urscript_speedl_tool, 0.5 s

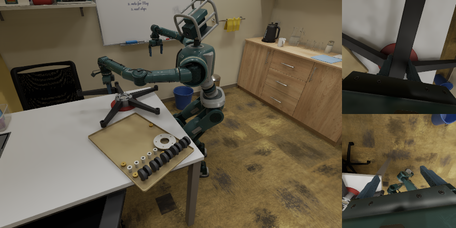R -138 502 1717, -1 100 0, 76 0 65, 110. L -433 607 1200, 1 100 0, -11 0 99, 36. Base. Camera 733, 0 56 83, 100 1 0

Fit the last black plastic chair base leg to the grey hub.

speedl(in_tool([0.000, 0.000, 0.000, 0.00, 0.00, 0.00]), a=5) # right
rq_move(0) # right
speedl(in_tool([0.016, 0.021, 0.047, 0.00, 0.00, 0.03]), a=5) # left
rq_move(222) # left
set_base([0.000, 0.000, 0.000])
